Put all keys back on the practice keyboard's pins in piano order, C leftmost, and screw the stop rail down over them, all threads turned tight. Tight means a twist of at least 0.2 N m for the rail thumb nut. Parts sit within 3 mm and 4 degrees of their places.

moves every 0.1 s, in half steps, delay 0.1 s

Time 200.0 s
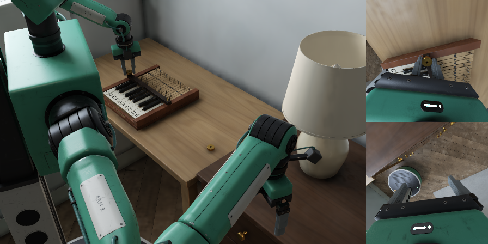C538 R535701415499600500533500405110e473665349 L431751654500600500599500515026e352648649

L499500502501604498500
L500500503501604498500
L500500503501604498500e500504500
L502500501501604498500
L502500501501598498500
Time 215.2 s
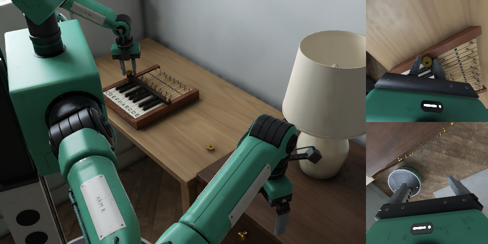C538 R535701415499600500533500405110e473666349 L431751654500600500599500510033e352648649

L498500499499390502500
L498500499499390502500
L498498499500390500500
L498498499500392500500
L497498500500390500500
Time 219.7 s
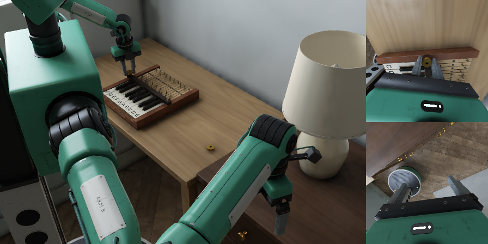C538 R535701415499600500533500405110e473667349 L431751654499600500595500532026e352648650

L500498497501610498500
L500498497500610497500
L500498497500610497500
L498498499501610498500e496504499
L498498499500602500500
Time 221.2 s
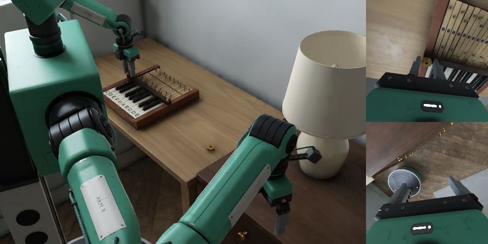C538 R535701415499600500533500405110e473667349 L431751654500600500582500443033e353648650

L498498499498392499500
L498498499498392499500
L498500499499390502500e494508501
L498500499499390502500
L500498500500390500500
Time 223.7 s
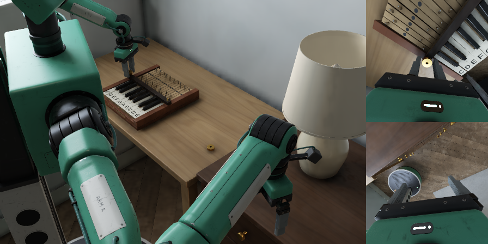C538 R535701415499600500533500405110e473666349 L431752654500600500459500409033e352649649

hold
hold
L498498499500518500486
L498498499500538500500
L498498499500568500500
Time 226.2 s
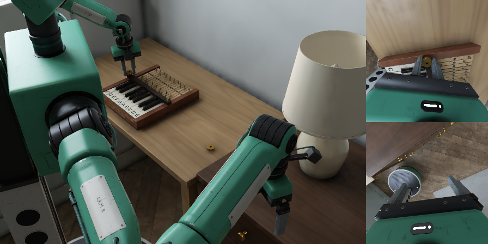C538 R535701415499600500533500405110e473667349 L431752654500600500597500523026e352648650

L498498499501608498500e496506499
L498498499501608498500
L498498499501604498500
L498498499500576500500
L498498499500546500500
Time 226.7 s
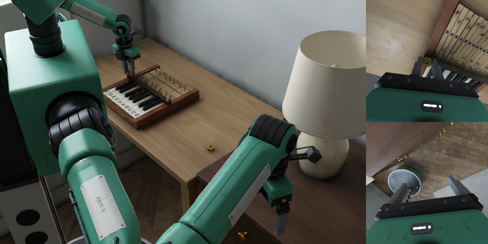C538 R535701415499600500533500405110e473667349 L431752654500600500570500429026e352648650

L498498499500532500500
L498498499500528500500
L498498499500528500500
L498498499500528500500
L498498499501528498500
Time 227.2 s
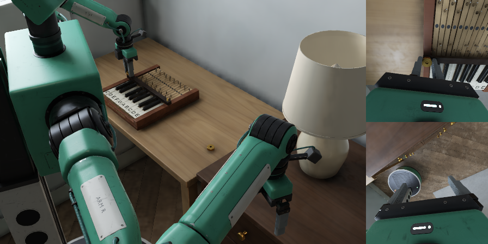C538 R535701415499600500533500405110e473667349 L431752654500600500548500412026e352648650

L498498499501526498500
L498498499500516500500
hold
hold
L498498499500484500510
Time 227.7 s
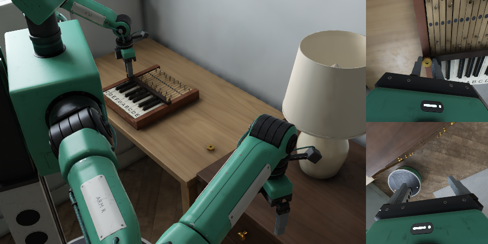C538 R535701415499600500533500405110e473667349 L431752654500600500536500407026e352648650

L498500499500462500507
L498500499500436500500
L498498499500414500500
L498498499498406499500
L498498499498402499500
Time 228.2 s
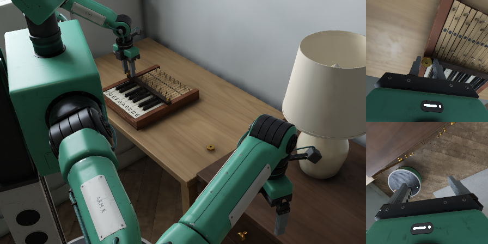C538 R535701415499600500533500405110e473667349 L431752654500600500584500446033e353648650

L497500500499402502500
L497498500499402502500e497510500
L500498500500402500500
L500498500500402500500
L498500499500402500500
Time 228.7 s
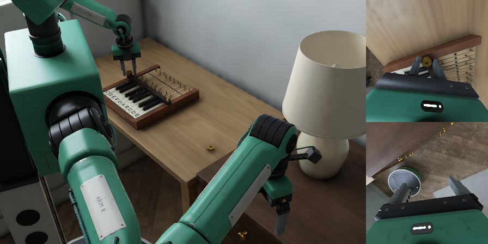C538 R535701415499600500533500405110e473666349 L431752654500600500597500525033e352649650

L498498499500402500500
L498498499500402500500
L498498499500410500500
L498500499500444500500
hold
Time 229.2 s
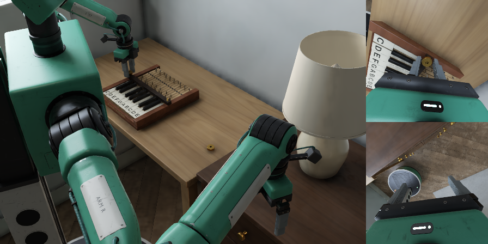C538 R535701415499600500533500405110e473666349 L431752654500600500542500591033e352648650

hold
L498498499500500500500
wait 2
L499498502500506500486
L499498502500514500500
L497498500501522498500
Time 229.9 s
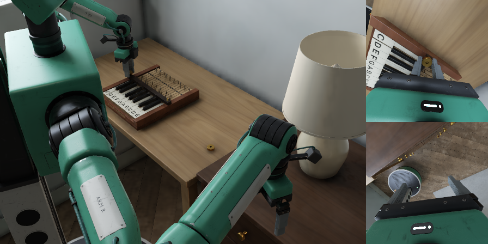C538 R535701415499600500533500405110e473666349 L431752654499600500545500590026e352648650

L498498499501528498500
L498498499500532500492
L500498500500532500500
L498498499500532500504
L500498500500532500500
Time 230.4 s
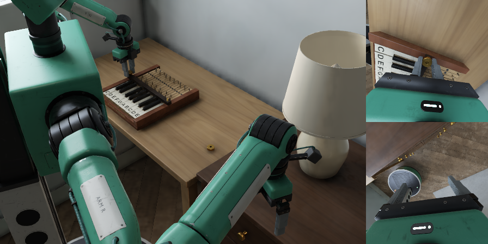C538 R535701415499600500533500405110e473666349 L431752654500600500568500573024e352648650

L500498500500532500500
L500498500500532500500
L500498500500532500500e497506500
L500498500500534500500
L499498502500534500500
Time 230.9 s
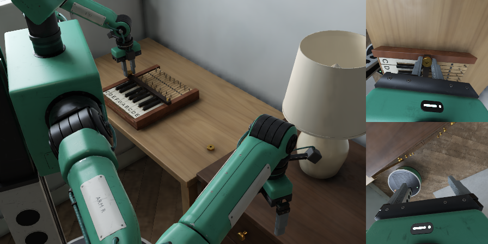C538 R535701415499600500533500405110e473667349 L431752654500600500585500553025e352648650

L499498502501532498500
L499498502501524498500
L500498500500516500500
L498498499500500500500
hold
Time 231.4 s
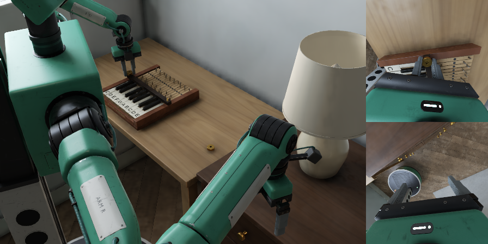C538 R535701415499600500533500405110e473667349 L431752654500600500594500535025e352648650

hold
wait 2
L498498499500502500500
L498498499500514500500
L498498499500528500500
L498498499500522500500
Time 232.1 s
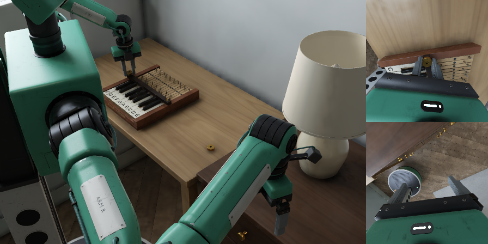C538 R535701415499600500533500405110e473667349 L431752654499600500596500528025e352648650

L498498499500510500500
hold
hold
L497498500500502500516
hold
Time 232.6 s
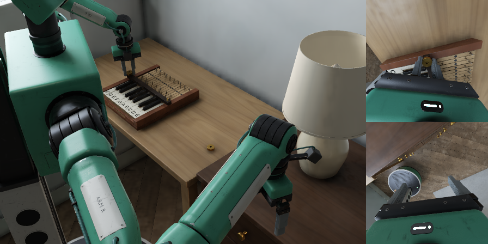C538 R535701415499600500533500405110e473667349 L431752654499600500597501524028e352648650

hold
hold
L500500500
hold
hold
L498498499
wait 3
Le493508499
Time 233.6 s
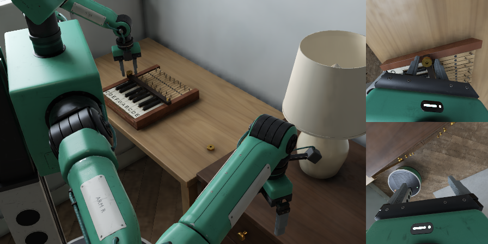C538 R535701415499600500533500405110e473667349 L431752654499600500597501524041e353648650

Le488516498
Le491522498
Le491522498
Le491520498
Le491520498
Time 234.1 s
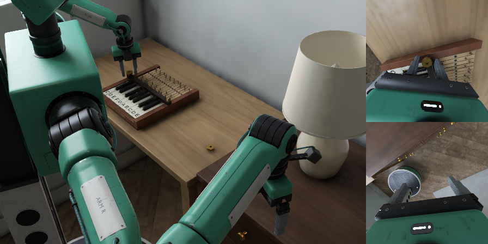C538 R535701415499600500533500405110e473667349 L431752654499600500597501524041e350653649

L497498500e490522497
Le490520497
hold
Le493516499
Le490524497
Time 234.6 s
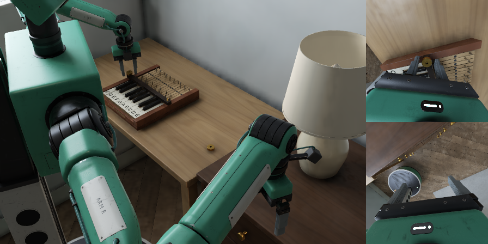C538 R535701415499600500533500405110e473667349 L431752654499600500597501524041e347658648

L500498500501502498500e491522498
L497498500e494518498
Re502500501 Le493520496
Re500502503 Le493524496
Le494524495
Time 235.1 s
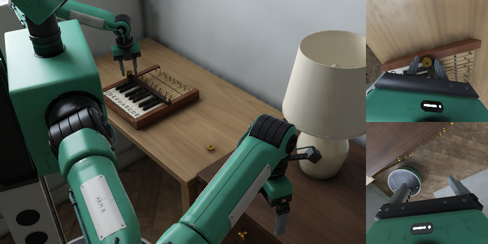C538 R535701415499600500533500405110e473667349 L431752654500600500597500523041e345664647

Le494522495
Le492528494
Le492528494
L497498500e495530493
Le494532492
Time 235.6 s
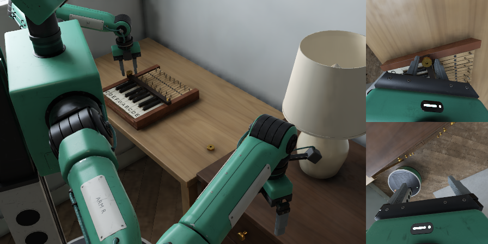C538 R535701415499600500533500405110e473667349 L431752654500600500597500523041e342671645

Le494530492
L497498500e495536491
Le495536491
Le496540489
Le498534490
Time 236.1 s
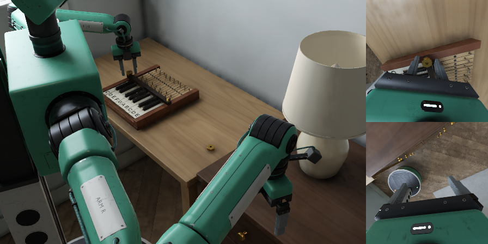C538 R535701415499600500533500405110e473667349 L431752654500600500597500523041e340681642

hold
hold
hold
L500486500502498501496e499488504
L498474499500500500500e501478506
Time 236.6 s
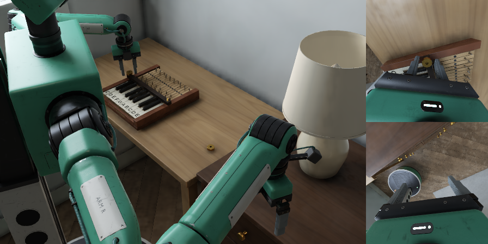C538 R535701415499600500533500405110e473667349 L431752654500600500597500523041e340682642

L498472499500510500500e502474507
L498476499500522500500e504470508
L498486499500548500500e502460510
L498494499500574500500e502470507
L500498500500592500500
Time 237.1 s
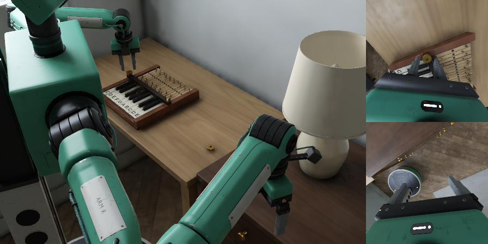C538 R535701415499600500533500405110e473667349 L431746654500600500600500504037e340676643

L503498497500600500500e506492505
L516500487500602500500
L537498473500600500500
L566498448500596500500
L591500427500582500500
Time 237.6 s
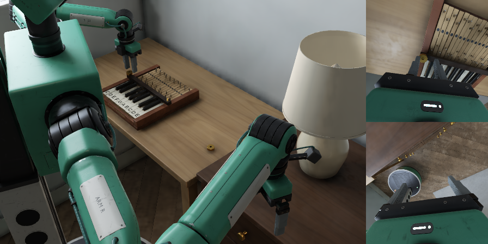C538 R535700415499600500533500405110e473667349 L435746651500600500564500423037e345671647

L602500413500556500500
L604498404500530500500
L598498402500512500500
L593496398
L589496394e654476507
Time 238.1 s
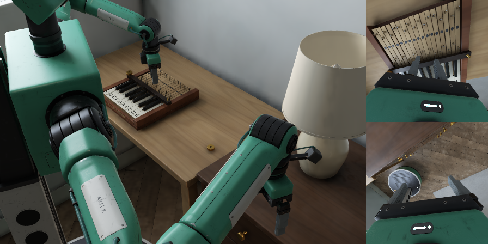C538 R535701415499600500533500405110e473667349 L462746628499600501523501403037e380661659

Re502504501 L586498392e653476496
L583498389e654482481
L578498385e648492471
L574498380e644496460
L570498379e644496444
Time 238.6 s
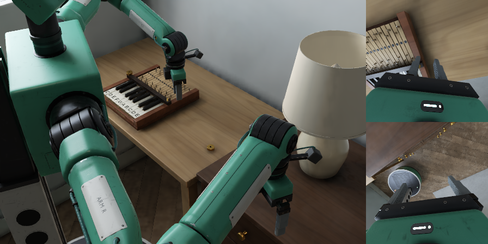C538 R535701415499600500533500405110e473667349 L487746595499600501523501403037e430656653

L565498375
L561498372
L556500371
L551504374e608512412
L539524395e587522419
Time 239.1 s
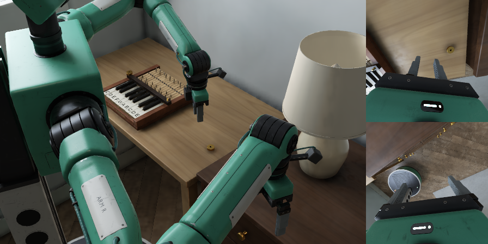C538 R535701415499600500533500405110e473666349 L504746560499600501524501403037e464658631

L525542422e562532437
L511544458e533532462
L504530488e513522484
L499516502498500499500e503512497
hold
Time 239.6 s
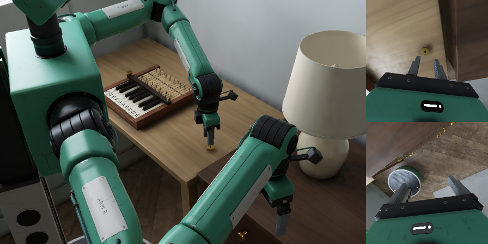C538 R535701415499600500533500405110e473666349 L509755545500600501524501403037e472664621

hold
hold
hold
hold
hold
hold
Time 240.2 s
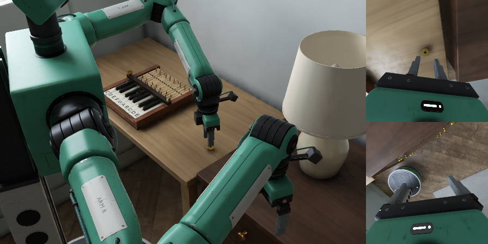C538 R535701415499600500533500405110e473666349 L509756545500600501524501403037e472664621

L501510506
L504520511500498500500
L506530512
L504534511500498500500
L501532506
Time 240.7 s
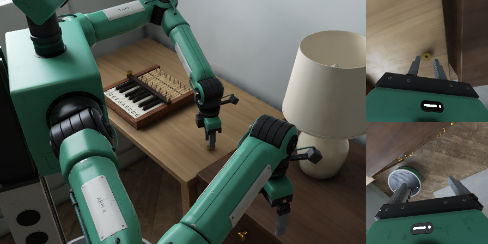C538 R535701415499600500533500405110e473666349 L511762547499600501525501403037e472668621

L499526504
L499516502
L499508502
hold
L497500500
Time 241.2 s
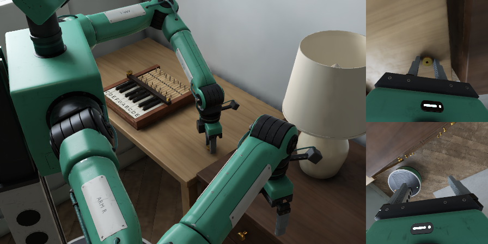C538 R535701415499600500533500405110e473666349 L511766548499600501525501403037e472670621

hold
hold
L499498502500500500464
hold
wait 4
L497490500
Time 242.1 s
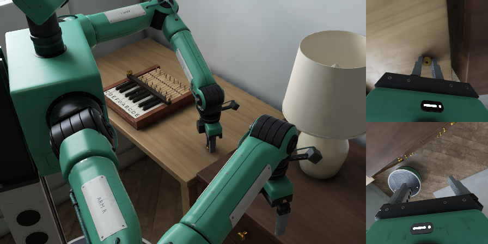C538 R535701415499600500533500405110e473666349 L511766548499600501525501403024e472670621

L496476502498498499500
L496448507498494499500
L494424513500486500500
L489420530500462500500
L479432548499436502500e459458544
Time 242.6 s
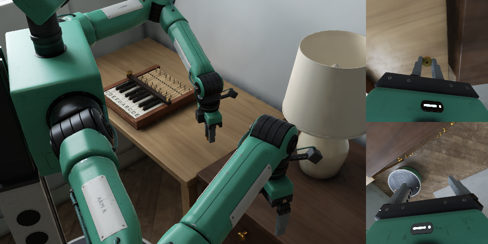C538 R535701415499600500533500405110e473666349 L510752551500600500539500408024e468662626

Re502506501 L472458563499416502500
L469482570502406501500
L465496572502400501500
L464496569500400500500
L460498568500400500500e435500545
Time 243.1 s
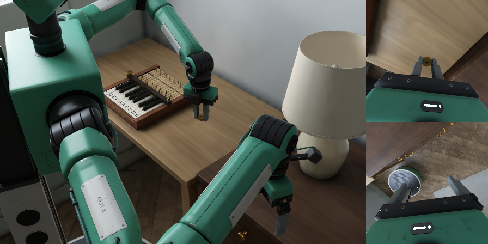C538 R535701415499600500533500405110e473666349 L502747569500600500595500470024e452659640

L457498568500400500500
L453498567500400500500
L450500565502400501500
L448500564502400501500e423506535
Re502502501 L447500562500400500500e419502530
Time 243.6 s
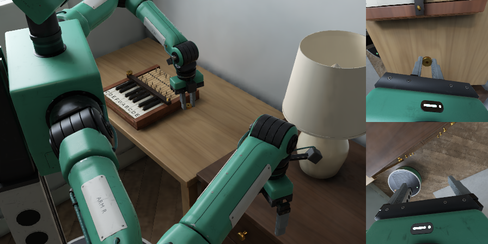C538 R535701415499600500533500405110e473667349 L490747587500600500580500560024e432661652

L444498560500400500500e416504527
L439498559500400503500e413506525
L440500554500408503500e415508519
L446500547502420501500e425506513
L465498531502446501500
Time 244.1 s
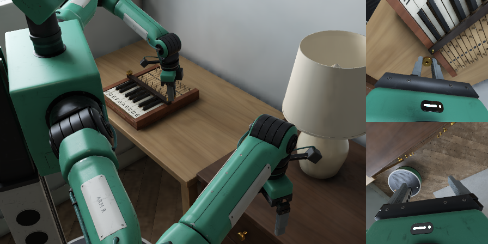C538 R535701415499600500533500405110e473666349 L476747601500600500512500599024e412662658

L482498516500472500500
L492498506500488500500
hold
hold
hold
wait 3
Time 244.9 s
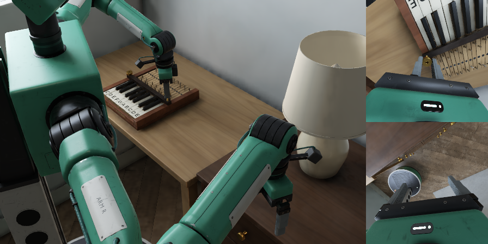C538 R535701415499600500533500405110e473667349 L472747604499600500492500600024e404662659

L498502499
L498506499
L497508497501500498500
L498510499
L498510499
L498510499
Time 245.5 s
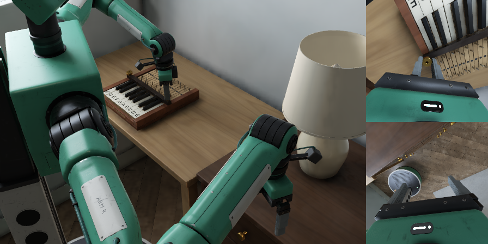C538 R535701415499600500533500405110e473667349 L473749604500600501492499600024e405663659

L497508500
L497508500
L497508500500500500500
hold
hold
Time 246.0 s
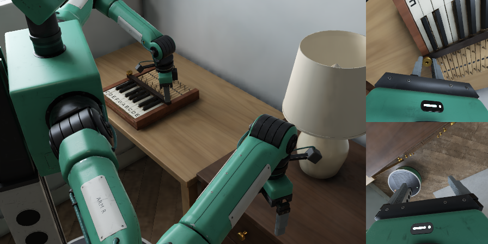C538 R535701415499600500533500405110e473667349 L472750604500600501492499600024e406664659

hold
L500504500500516500504
L500502500500538500500
L500502500500566500500e510492500
L500502500500588500500
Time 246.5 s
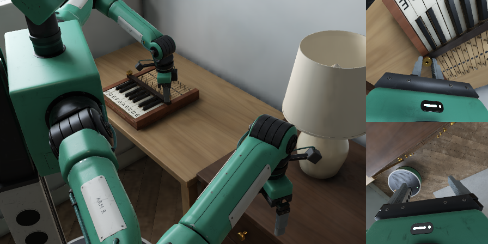C538 R535701415499600500533500405110e473667349 L472751604500600501519499598024e406663659

L500502500500600500500
L499502502500602500500
L497502500500604500500e507488498
L498502499500604500500
L500502500500604500500
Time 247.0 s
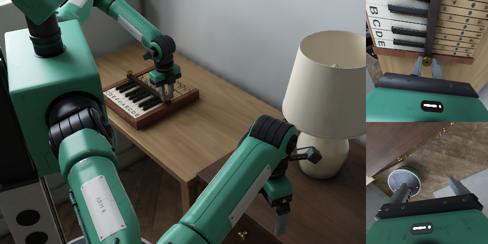C538 R535701415499600500533500405110e473667349 L472751604500600501586500551024e406662659

L500502500500604500500
L500502500500604500500e508490499
L498502499500602500500
L497502500500602500500
L497502500500604500500e506492499
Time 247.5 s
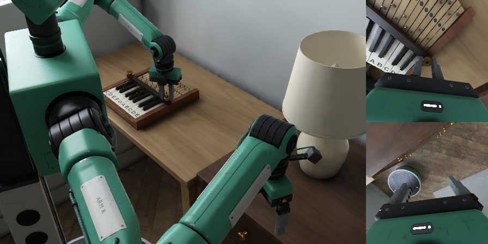C538 R535701415499600500533500405110e473667349 L472751604500600500587500451024e407660659

L497502500500604500500
L500502500500604500500
L500502500500602500500
L500502500500604500500e503508500
L497502500500604500500
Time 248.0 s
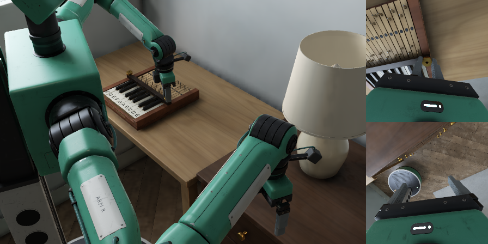C538 R535701415499600500533500405110e473666349 L472751604500600501519501402024e408658659

L497502500500596500500
L497502500500560500500
L499502502500524500500
hold
hold
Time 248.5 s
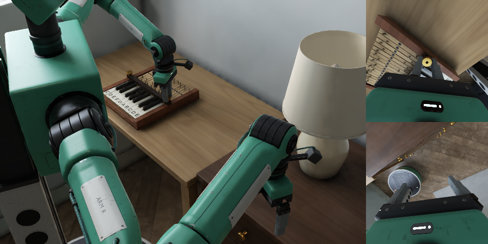C538 R535701415499600500533500405110e473667349 L472751604499600501463500407024e408659659

L499498502
hold
hold
hold
L497498500
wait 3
L497498500500498500510
L497500500500482500509
L499502502500462500500
L500502500501432498500
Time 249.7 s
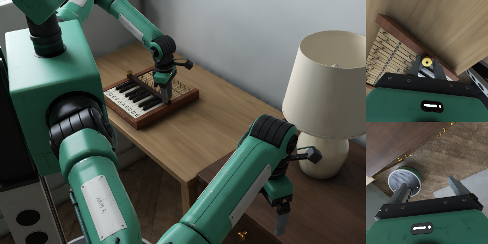C538 R535701415499600500533500405110e473667349 L472751604499600501472500404033e408660659

L498500499501406498500
L498500499500394500500e503504500
L497500500500392500500
L499498502498390499500
L497498500498390499500e494506501
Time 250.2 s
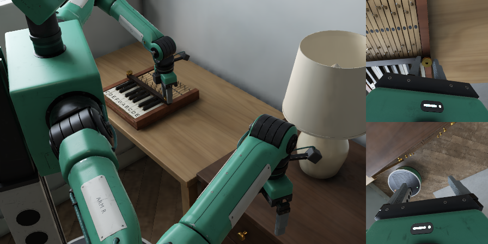C538 R535701415499600500533500405110e473667349 L473751604499600501550501413033e407661659

L497498500500388500500
L498498499500392500500
L498500499500390500500
L497500500501390498500e500506500
L499500502501390498500
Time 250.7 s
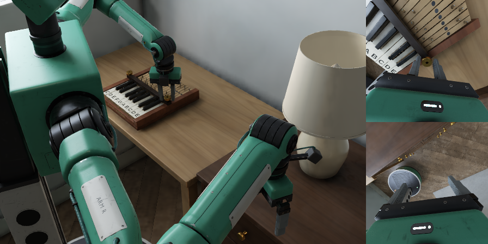C538 R535701415499600500533500405110e473667349 L473751604499600501600501498033e406664659

L500498500498392499500
L498498499498392499500e500502500
L497498500500390500500
L500498500500390500500
L497500500500390500500
